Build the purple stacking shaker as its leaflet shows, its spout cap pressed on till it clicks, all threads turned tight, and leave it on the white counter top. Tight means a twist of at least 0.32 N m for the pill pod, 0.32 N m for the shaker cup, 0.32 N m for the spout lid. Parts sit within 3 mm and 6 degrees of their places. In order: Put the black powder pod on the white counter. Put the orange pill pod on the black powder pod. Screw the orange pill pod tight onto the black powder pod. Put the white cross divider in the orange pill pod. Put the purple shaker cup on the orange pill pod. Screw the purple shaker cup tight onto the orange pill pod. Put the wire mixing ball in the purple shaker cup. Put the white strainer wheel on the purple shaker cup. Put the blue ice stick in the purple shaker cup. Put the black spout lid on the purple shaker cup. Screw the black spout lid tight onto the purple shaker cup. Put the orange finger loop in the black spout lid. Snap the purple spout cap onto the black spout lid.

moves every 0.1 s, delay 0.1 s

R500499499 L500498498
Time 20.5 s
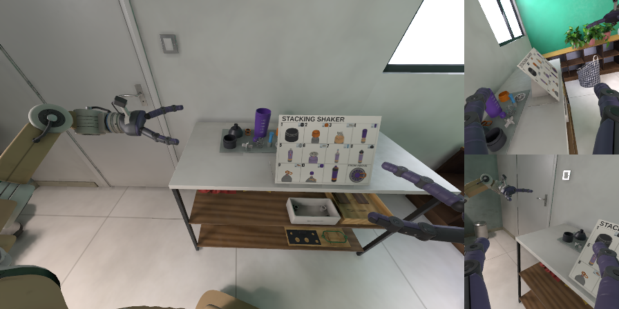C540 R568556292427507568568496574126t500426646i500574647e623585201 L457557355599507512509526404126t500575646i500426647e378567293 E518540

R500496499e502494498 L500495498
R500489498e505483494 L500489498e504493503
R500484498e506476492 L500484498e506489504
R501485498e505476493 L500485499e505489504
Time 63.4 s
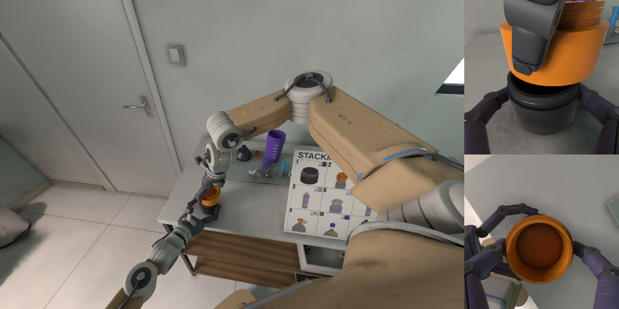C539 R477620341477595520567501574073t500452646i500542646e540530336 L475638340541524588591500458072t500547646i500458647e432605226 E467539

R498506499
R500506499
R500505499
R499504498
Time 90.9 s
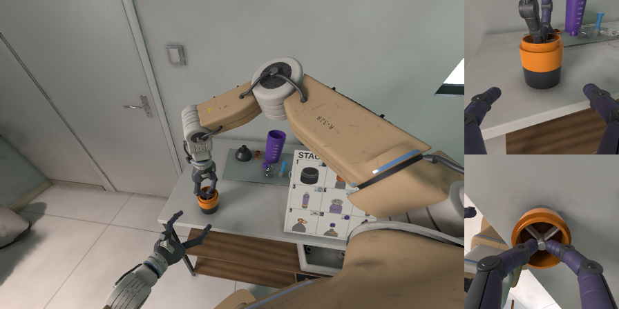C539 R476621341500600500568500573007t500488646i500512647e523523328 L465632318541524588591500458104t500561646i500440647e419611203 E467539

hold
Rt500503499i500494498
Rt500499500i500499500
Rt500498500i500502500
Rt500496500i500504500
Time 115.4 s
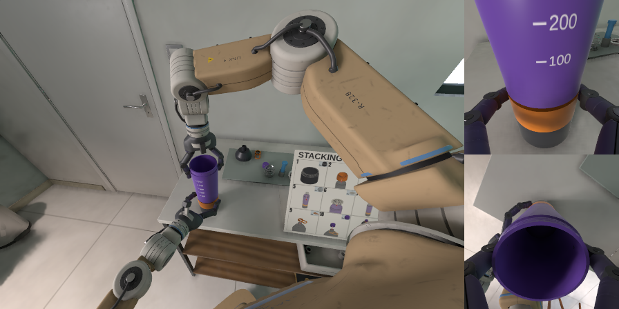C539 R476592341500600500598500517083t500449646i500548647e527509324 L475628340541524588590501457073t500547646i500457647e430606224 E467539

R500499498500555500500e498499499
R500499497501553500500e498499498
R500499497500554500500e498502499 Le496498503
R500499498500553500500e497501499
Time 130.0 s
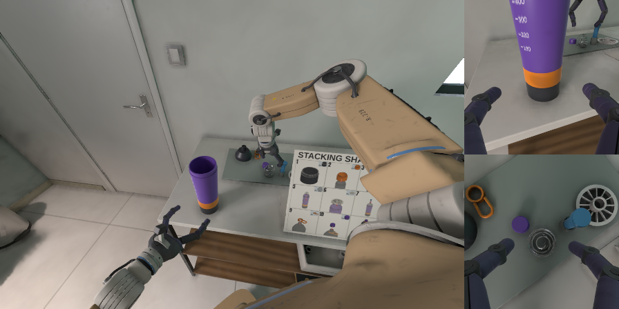C539 R544618384530591530570500429068t500457646i500542647e559525337 L464622318541524588591500458103t500560647i500440647e417610203 E467539

R499508499
R498517499e497517503
R498524499e497525504
R500525499e498524503
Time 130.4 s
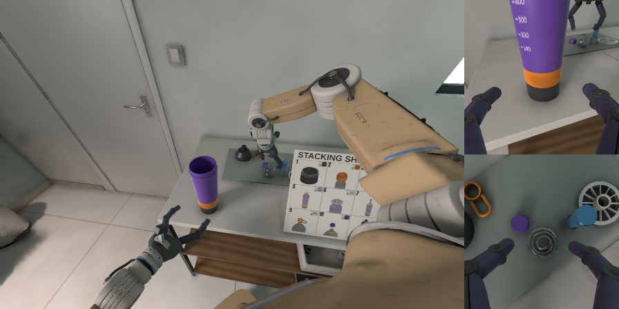C539 R543624384530591529570500429068t500457646i500542647e558532338 L464622318541524588591500458103t500560647i500440647e417610203 E467539

R500520499e498520502
R500513498e497512501
R500506498
hold
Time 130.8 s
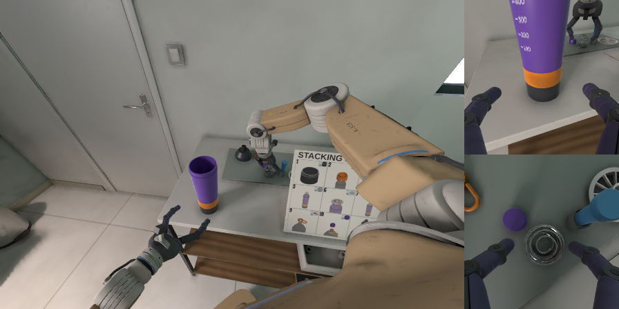C539 R543633384530591529570500429068t500457646i500542647e557537339 L464622318541524588591500458103t500560647i500440647e417610202 E467539

R500499498
Rt500506500i500494500
Rt500512500i500488500
R500498499t500512500i500488500
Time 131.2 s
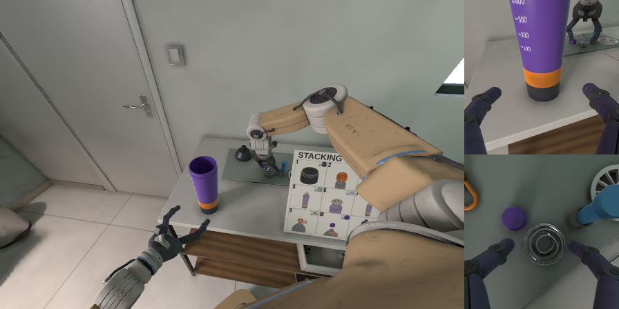C539 R543633384530591530570500429062t500461646i500539647e557538339 L464622318541524588591500458103t500560647i500440647e417610202 E467539

hold
Rt500503499i500495499
Rt500506498i500490498
Rt500508498i500486497
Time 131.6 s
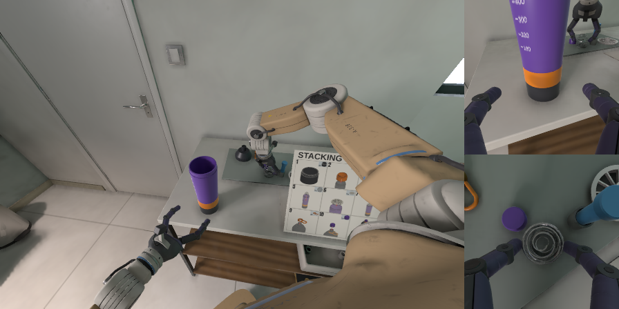C539 R543633384530591530570500429049t500468646i500533647e557538339 L464622318541524588591500458103t500560647i500440647e417610203 E467539

R500496498
R500494498t500510498i500485497
R500488499
R500482499
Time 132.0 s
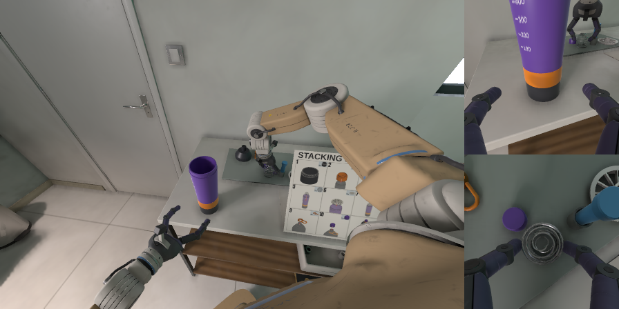C539 R543632384530591530570500429047t500468646i500532647e558536339 L464622318541524588591500458103t500560647i500440647e417610202 E467539

R499477498
R499476498
R500480498
R500486499
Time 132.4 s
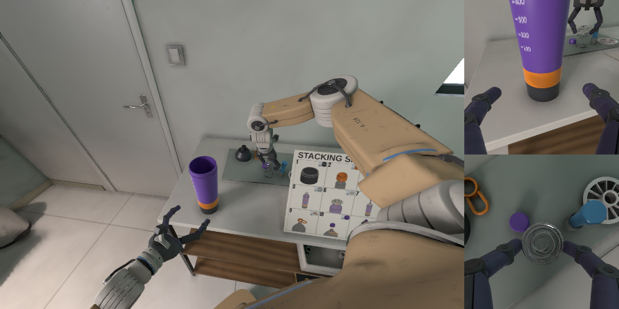C539 R543623384530591530570500429047t500468646i500532647e560531338 L464622318541524588591500457103t500560647i500440647e417610203 E467539

R500493499
hold
hold
R496494496500497500500
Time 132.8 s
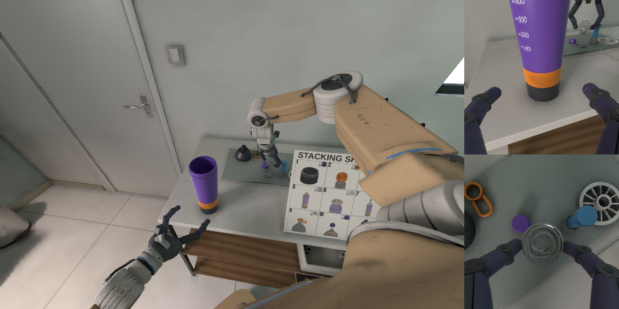C539 R543621384530591530570500429047t500468646i500532647e560530338 L464622318541524588591500458103t500560647i500440647e417610203 E467539

R491489492499494501500
R484482487497489502500
R477476483496485503500
R472471479496482503500
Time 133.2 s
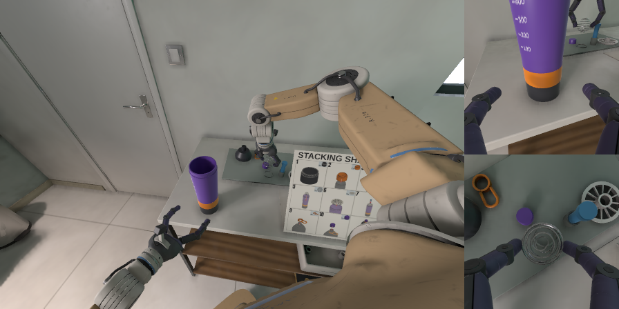C539 R538615381524592531579500438047t500468646i500532647e562525337 L464622318541524588591500457103t500560647i500440647e417610202 E467539

R469467477496480503500e501475493
R468465477497479503500e497471491
R468463477497479502500e497472490
R468463477498479502500e495472489
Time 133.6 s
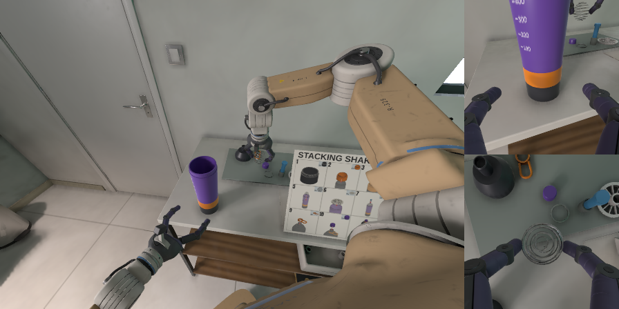C539 R524601372511594532594501465047t500468646i500532647e563514333 L464622318541524588591500457103t500560647i500440647e417610203 E467539

R467463476498478502500e495472488
R468464476499478502500e494477488
R468464477500479502500
R467466476500479502500
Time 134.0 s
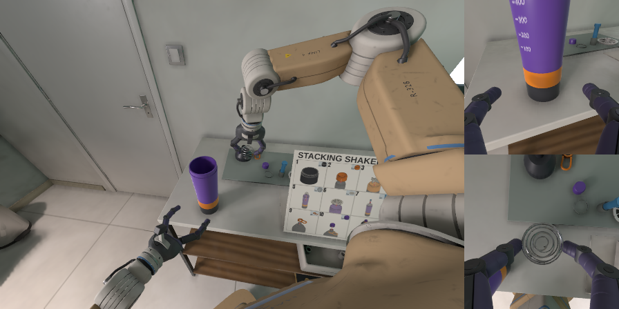C539 R510586362497595532600504497047t500468646i500532647e561503328 L464622318541524588591500457103t500560647i500440647e417610203 E467539

R468468476501478501500
R467470476502477501500
R467473476502476501500
R467479475503475501500
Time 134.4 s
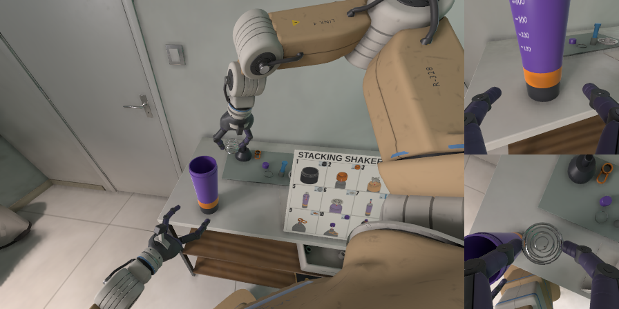C539 R495573352485594531595505531047t500468646i500532647e557496323 L464622318541524588591500458103t500560647i500440647e417610203 E467539

R466485475505474501500
R469494477505475500500
R473501480505478500500
R481508486504484501500
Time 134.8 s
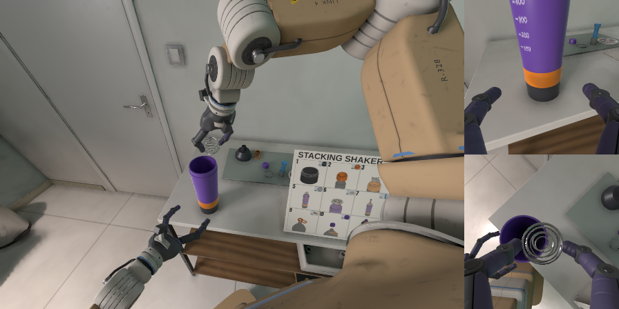C539 R480568342473592530576501565047t500468646i500532647e551495322 L464622318541524588591500458103t500560647i500440647e417610203 E467539

R491512492502491501500
R497510496
R499506498500499500500
R500502499
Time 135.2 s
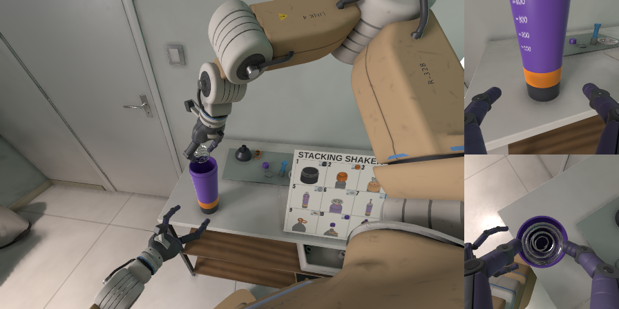C539 R476573339469591529568500573047t500468646i500532647e550497323 L464622318541524588591500458103t500560647i500440647e417610203 E467539

hold
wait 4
R501499499
hold
hold
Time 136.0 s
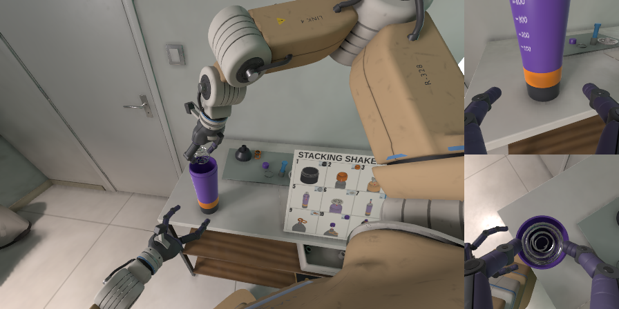C539 R476573340469591529568500574047t500468646i500532647e550497324 L464622318541524588591500458103t500560647i500440647e417610203 E467539

hold
R500502498
R501505498
R501508499
R501510499
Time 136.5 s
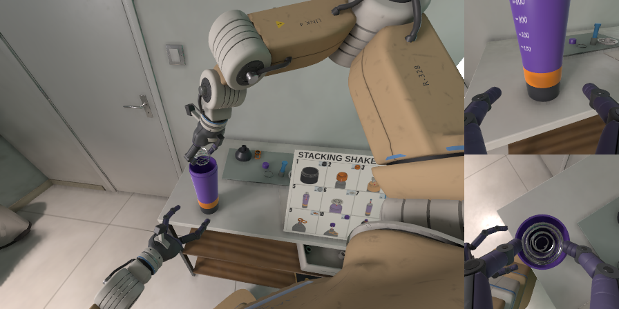C539 R477575340469591529568500573047t500468646i500532647e550498324 L464622318541524588591500458103t500560647i500440647e417610203 E467539

R500509499
R500507499
R500504498
R500501499
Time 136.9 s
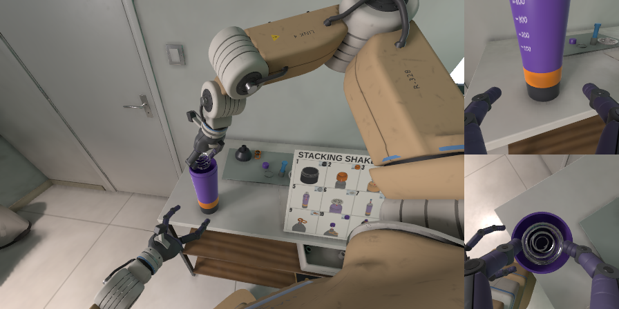C539 R477580340469591529568500574047t500468646i500532647e549500326 L464622318541524588591500458103t500560647i500440647e417610203 E467539

R500500499
hold
hold
hold
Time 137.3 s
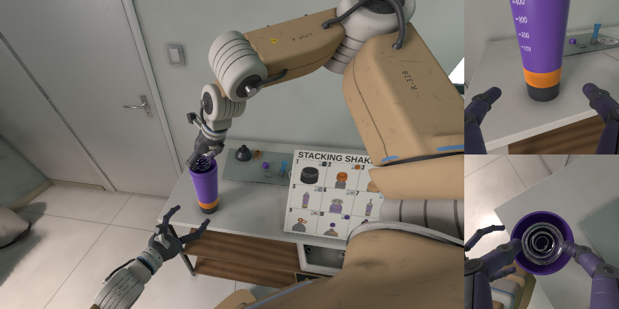C539 R476580340469591529568500574048t500468646i500533647e549500326 L464622318541524588591500458103t500560647i500440647e417610203 E467539

Rt500505499i500493498
Rt500501500i500499500
Rt500498500i500502500
Rt500496500i500504500
Rt500493500i500506500
Rt500494500
Ri500503500
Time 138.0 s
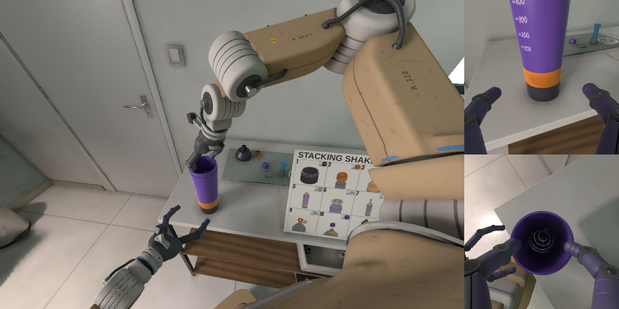C539 R476580340469591529568500574060t500461646i500538647e549500326 L464622318541524588591500458103t500560647i500440647e417610203 E467539

Rt500499500
hold
hold
hold
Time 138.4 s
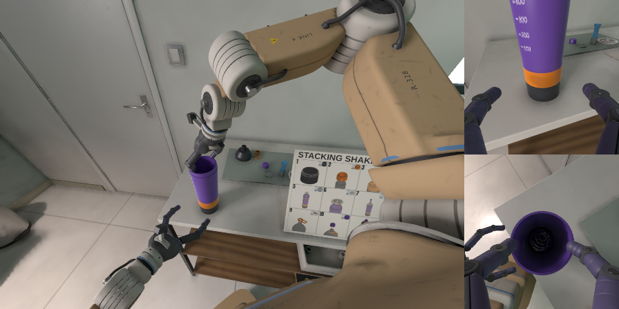C539 R476580340469591529568500574062t500460646i500539647e549500326 L464622318541524588591500458103t500560647i500440647e417610203 E467539

hold
hold
hold
hold
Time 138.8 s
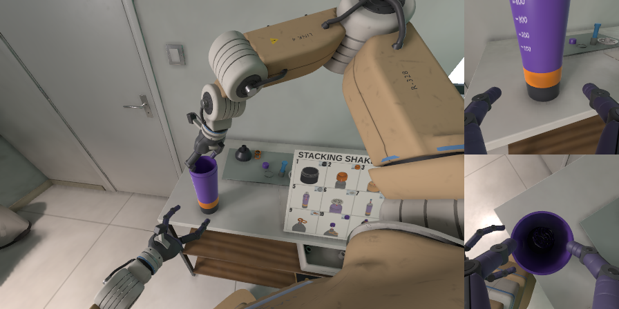C539 R476580340469591529568500574062t500460646i500539647e549500326 L464622318541524588591500458103t500560647i500440647e417610203 E467539

hold
hold
hold
hold
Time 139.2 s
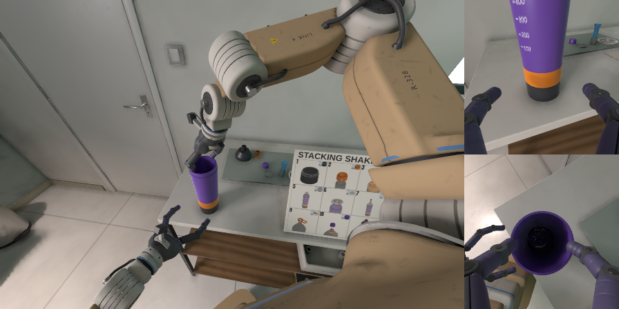C539 R476580340469591529568500574062t500460646i500539647e549500326 L464622318541524588591500458103t500560647i500440647e417610203 E467539

hold
R501496499
R501494499
R503489500
R507485503499502501500t500506500i500494500
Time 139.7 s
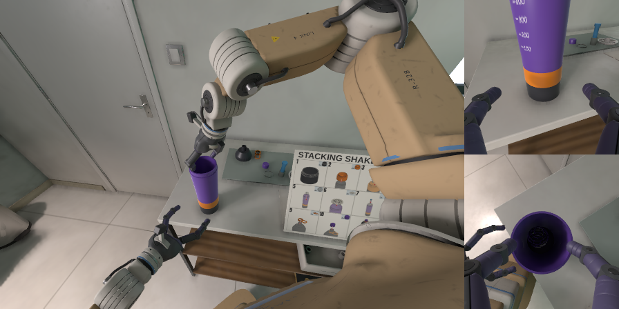C539 R477579340469591529568500574062t500460646i500539647e550499325 L464622318541524588591500458103t500560647i500440647e417610203 E467539

R517485509498504501500t500502500i500497500
R526488515497506501500t500505499i500492499
R535493520495509502500t500505500i500495500
R542497523494510502500i500495500
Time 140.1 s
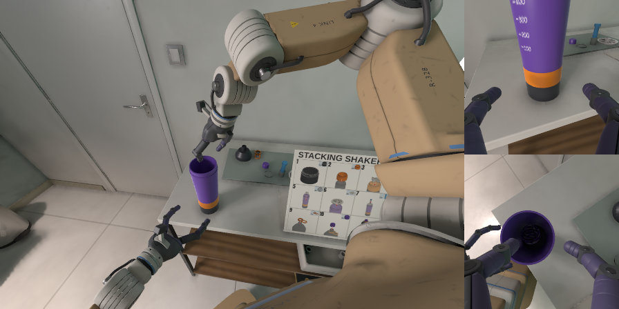C539 R485573345469591528573504568052t500465646i500534646e562500326 L464622318541524588591500457103t500560647i500440647e417610203 E467539

R544499522495510501500t500504500i500496500e538510501
R544501520495511500500i500496500e535510499
R543504517495510500500t500506499i500491498e530511498
R541506516496509499500t500502500i500497500
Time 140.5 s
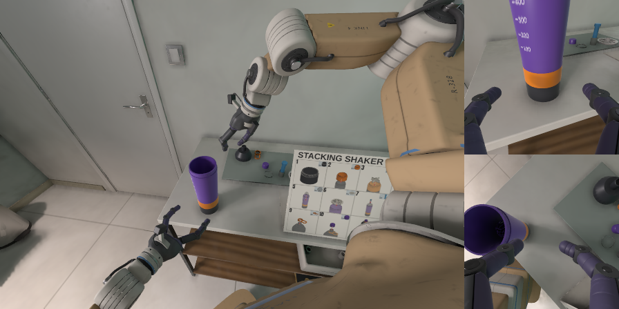C539 R504574355471593524582511555042t500470646i500529646e578505326 L464622318541524588590500457103t500560647i500440647e417610203 E467539

R542509515496509498500i500501500
R541511514496509498500t500498501i500504501
R542513514497509498500
R542515513497509497500
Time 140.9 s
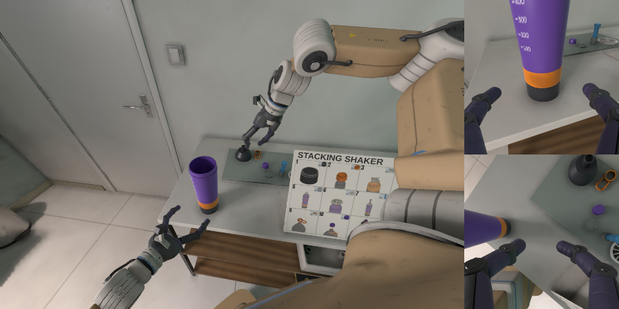C539 R523579362476595521589513543040t500471646i500528646e590513324 L464622318541524588591500457103t500560647i500440647e417610203 E467539

R541518512497508497500
R540520511498508497500
R541522511498508496500
R539522511498508496500e512512496
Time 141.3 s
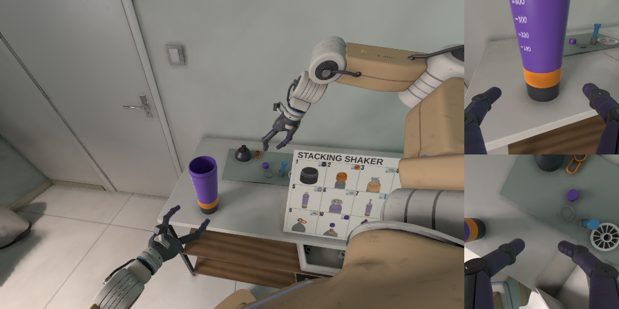C539 R542588368482596520594512531041t500471646i500528646e598520322 L464622318541524588591500457103t500560647i500440647e416610203 E467539

R539525511499508496500e511512496
R538526510499507496500
R537528510499506496500
R537529510500506496500
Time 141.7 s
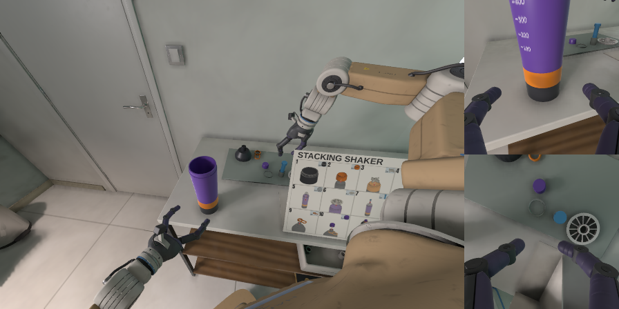C539 R559600373489598518598508520041t500471646i500528646e602526321 L464622318541524588591500457103t500560647i500440647e416610203 E467539

R535529509500506496500
R533529508500506496500e503517501
R527527506500505496500e500517503
R521524504500504497500e499514503
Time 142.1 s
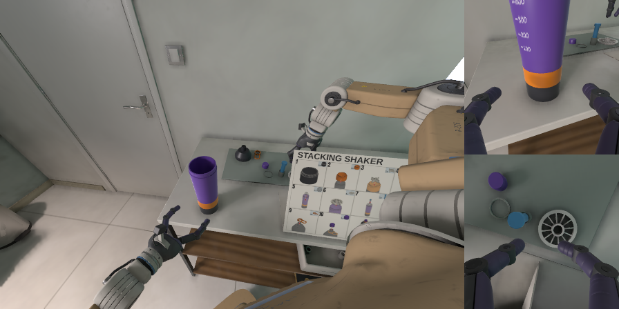C539 R574614377496598517599502512041t500471646i500528646e604533321 L464622318541524588591500458103t500560647i500440647e416610203 E467539

R512516502
R504507500
R501502499
hold
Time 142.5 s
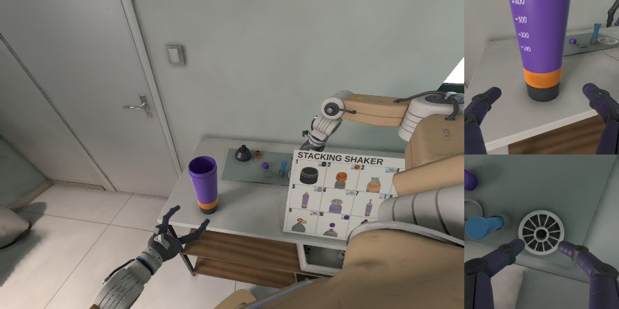C539 R579621378498599517600500509041t500471646i500528646e604536321 L464622318541524588591500458103t500560647i500440647e416610203 E467539

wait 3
R499498498
hold
R499497498
hold
R499498499
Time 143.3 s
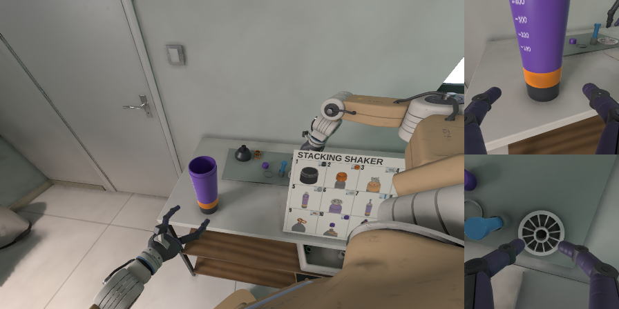C539 R579621378498598517600500509041t500471646i500528646e604536321 L464622318541524588591500458103t500560647i500440647e416610203 E467539

hold
R500499498
R500503498
R499508498
